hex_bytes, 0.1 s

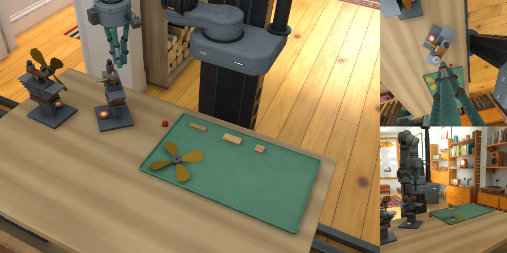R -196 658 1018, 1 100 0, -5 0 100, 14. Base. Camera 899, 2 67 74, 100 -3 0

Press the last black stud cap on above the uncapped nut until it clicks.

8537F47E1800800800F0E800800800
